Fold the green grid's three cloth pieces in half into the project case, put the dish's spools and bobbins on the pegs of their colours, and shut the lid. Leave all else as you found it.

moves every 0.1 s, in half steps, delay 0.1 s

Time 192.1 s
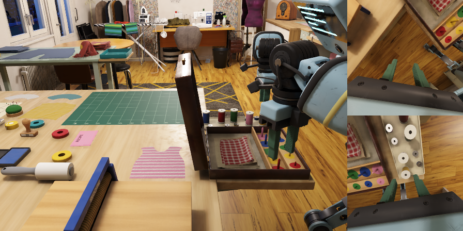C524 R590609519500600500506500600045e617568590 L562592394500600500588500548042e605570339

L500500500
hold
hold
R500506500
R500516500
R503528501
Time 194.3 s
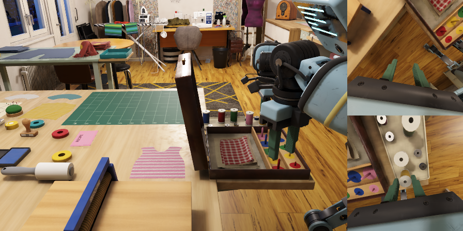C524 R591622519500600499506501600033e616574592 L562592394500600500588500548042e605570339

R500500500500500500496
hold
R500500500500500500496
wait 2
R500490500
R500480500
R500466500e504478495
R500454500 Le503494501
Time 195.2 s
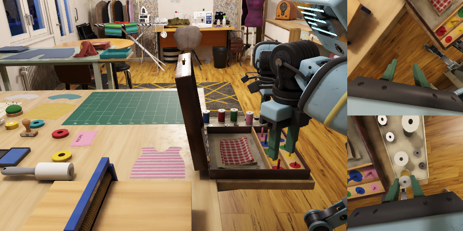C524 R591619519500600499506501600030e617572591 L562592394500600500588500548042e605570339

R498442497502500499500
R497436490
R495448471
R492466449
R489484437e460470449
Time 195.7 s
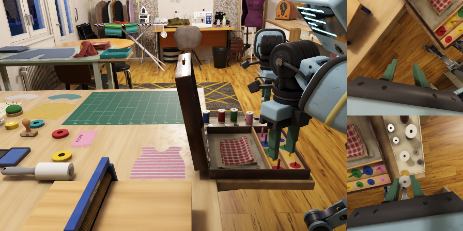C524 R591604515500600500506500600030e612564585 L562592394500600500588500548042e605569339

R490496430e459472445
R490502430
R490502430
R490500430
R490500430
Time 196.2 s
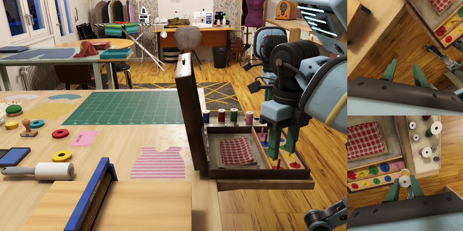C524 R588603497501600501506499600030e603559572 L562592394500600500588500548042e606569339

R490500430
R490500430e475484436
R488502431e479484436
R488500431
R490500430
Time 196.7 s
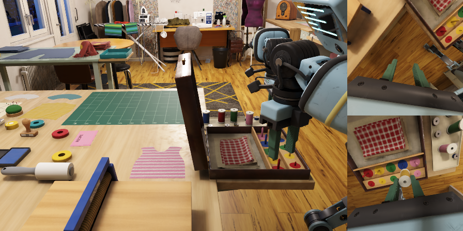C524 R585603478501600500506500600030e595555554 L562592394500600500588500548042e606569339

R490500430
R490500430
R491500432
R490504439
R493508451e498498453
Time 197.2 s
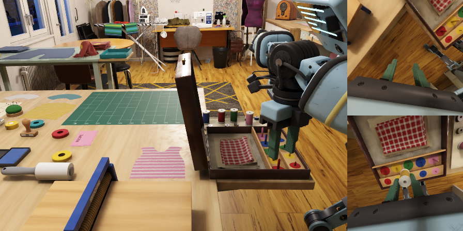C524 R582603457501600500506500600030e590555531 L562592394500600500588500548042e606569339

R496512472
R499514489
R499512498
hold
hold
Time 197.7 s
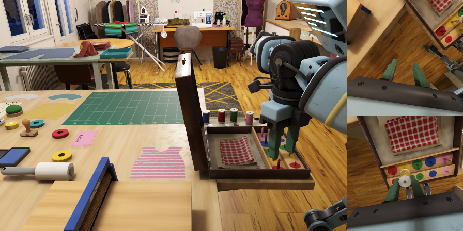C524 R581606452501600500506500600030e590555528 L562592394500600500588500548042e605569339

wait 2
R500502500
R500504500
R500506500
R500508500498500501500
R500508500
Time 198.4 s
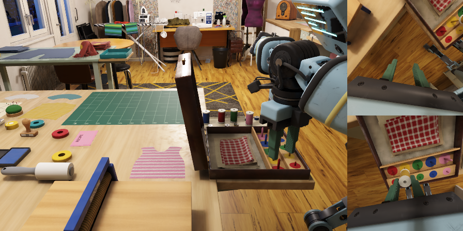C524 R581607451501600500506500600030e590556528 L562592394500600500588500548042e605569339

R500510500
R500510500
R500510500
R502510499
R502510499
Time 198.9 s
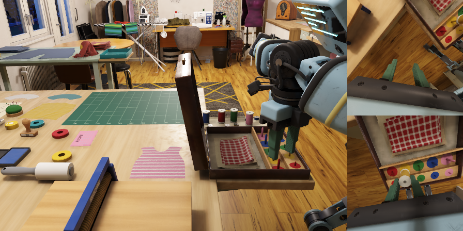C524 R581610451500600499506501600030e589557528 L562592394500600500588500548042e605569339

R500510500
R498510501
R498510501
R500510500
R502510499
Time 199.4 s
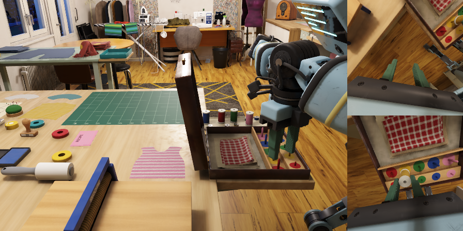C524 R581613451500600499506501600030e588559528 L562592394500600500588500548042e605569339

R502510499
R500510500
R500510500
R500510500
R500510500
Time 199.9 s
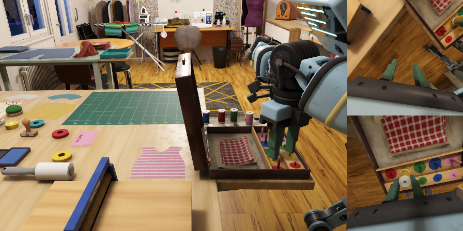C524 R581615451500600499506500600030e588560528 L562592394500600500588500548042e605569339

R500510500
R502510499
R502510499
R502510499
R500512500
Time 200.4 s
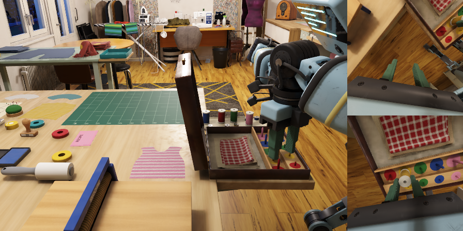C524 R581618452500600500506500600030e587561528 L562592394500600500588500548042e605569339

R500512500
R502508499
R502506499
hold
R502504499
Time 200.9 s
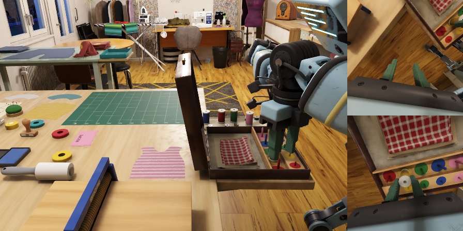C524 R581621452500600500506500600030e587562528 L562592394500600500588500548042e605569339

hold
R500500500
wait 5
R502500499500500500513
hold
hold
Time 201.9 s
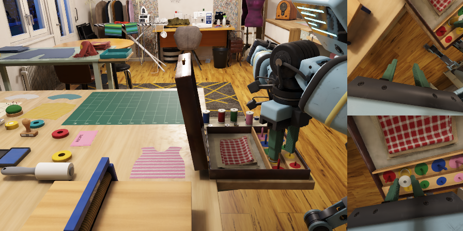C524 R581621451500600499506501600037e587563528 L562592394500600500588500548042e605569339

hold
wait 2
R498490501
R498480501
R499466503
R499458510501500502504
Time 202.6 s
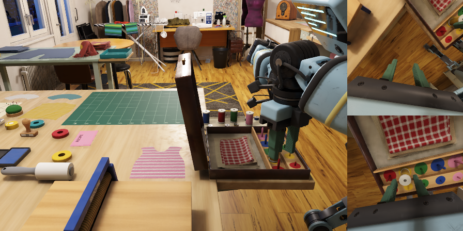C524 R581618452500600499506501600043e588561529 L562592394500600500588500548042e605569339

R497464532
R494476554
R495490567
R497498571e512500569
R498500573e516498569
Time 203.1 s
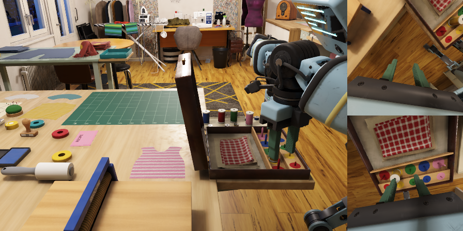C524 R580611464499600499506501600047e590559542 L562592394500600500588500548042e605569339

R496500574
R495500572
R497500571
R497500571
R497500571
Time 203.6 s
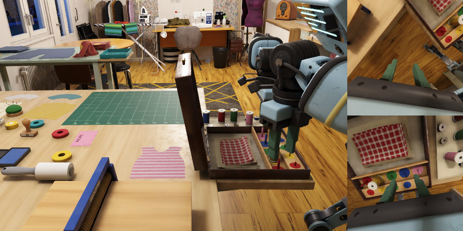C524 R579611484499600499506501600047e596562561 L562592394500600500588500548042e606569339

R495500572501500497500
R495500572e533510557
R498500573e537508557
R498500573
R497500571
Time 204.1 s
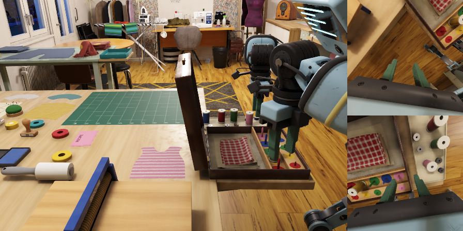C524 R578611502500600499506501600047e603564575 L562592394500600500588500548042e606569339

R496502569
R497514564
R497530552
R497544532
R499546510e504514507
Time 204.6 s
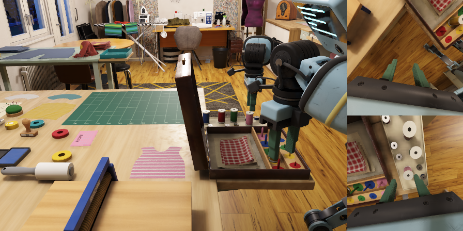C524 R577614520500600499506501600047e612571588 L562592394500600500588500548042e606569339

R500536500
R502524499
R502514499
R500504500
hold
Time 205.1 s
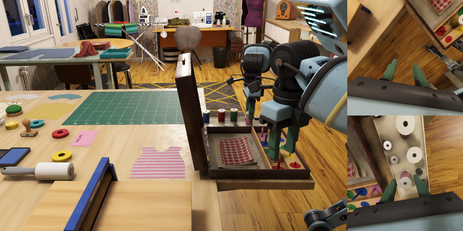C524 R577623521500600500506500600047e613574589 L562592394500600500588500548042e605569339

hold
R500500500500500500496
hold
R500500500500500500496
hold
R500500500500500500496
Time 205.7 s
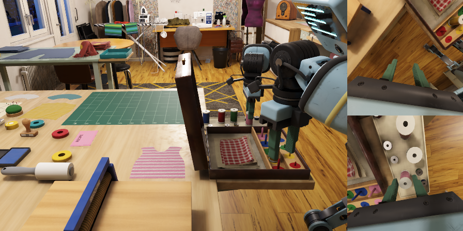C524 R577623521500600500506500600038e613574589 L562592394500600500588500548042e606569339

hold
R500500500500500500496
hold
R500500500500500500496
hold
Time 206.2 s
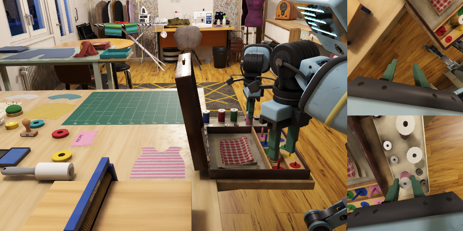C524 R577623521500600500506500600030e613574589 L562592394500600500588500548042e606569339

R500500500500500500496
hold
R500500500500500500505
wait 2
R500490500
R500478500
R500464500
R500450500
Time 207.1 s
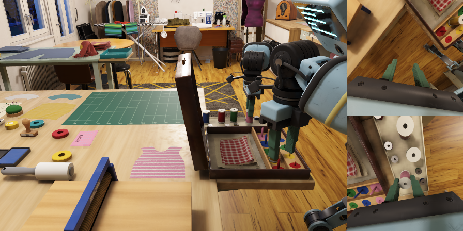C524 R577620521500600500506500600029e613573589 L562592394500600500588500548042e605569339

R499438498502500499500
R500434491
R505448469
R510468446e476466463
R512486433e470470455
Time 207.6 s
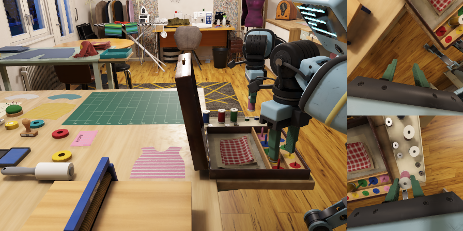C524 R578605516500600500506500600029e612566585 L562592394500600500588500548042e605569339

R513496426e467474450
R513500426
R514502428
R513508438
R510514453
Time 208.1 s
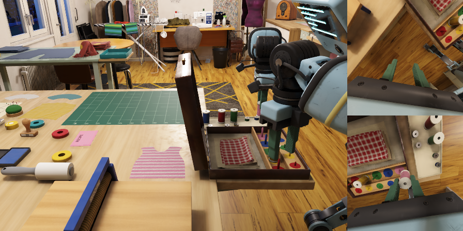C524 R582604495501600501506499600029e601559569 L562592394500600500588500548042e605569339

R506520474
R502520492
R500514500
hold
hold
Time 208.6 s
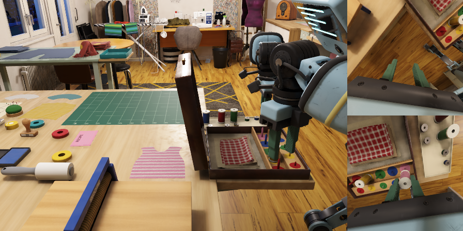C524 R583608492501600500506500600029e599560566 L562592394500600500588500548042e605569339

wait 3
R498504501
R498506501
R500508500
R500510500
R500512500
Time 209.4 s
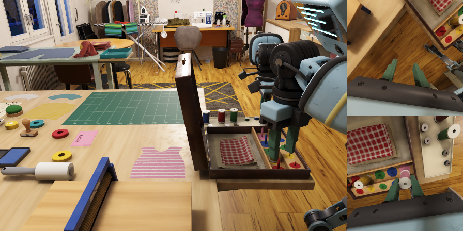C524 R583610492501600500506500600029e599561567 L562592394500600500588500548042e605569339

R498510501
R498510501
R500512500
R502512499
R500512500
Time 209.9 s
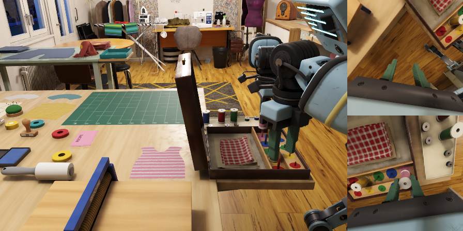C524 R583612492501600500506500600029e598562567 L562592394500600500588500548042e605569339

R500510500
R500510500
R500510500
R500510500e502498503
R500512500
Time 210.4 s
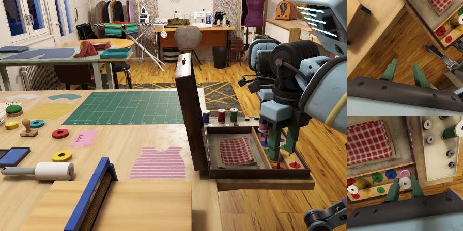C524 R583615492501600500506500600029e598564567 L562592394500600500588500548042e605569339

R500510500
R500512500
R500512500
R501510502
R501510502
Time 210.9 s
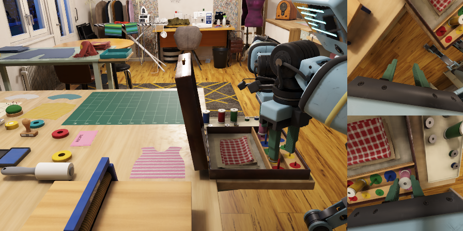C524 R583619492501600500506500600029e597565567 L562592394500600500588500548042e605569339

R500510500
R500512500
R500510500
R500508500
R500506500
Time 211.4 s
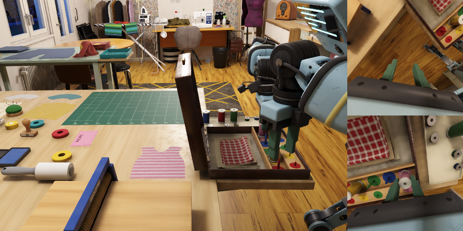C524 R583621492501600500506500600029e597566567 L562592394500600500588500548042e605569339

R500506500
R500500500
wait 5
R500500500501500502513
hold
hold
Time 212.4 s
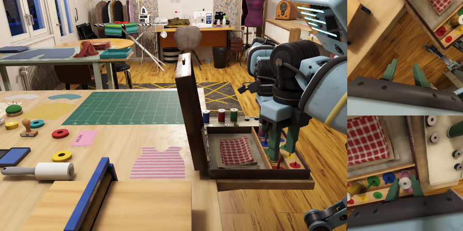C524 R583622492500600501506499600038e597566567 L562592394500600500588500548042e605569339

hold
hold
hold
R500490500
R500480500
R498468501497500499500
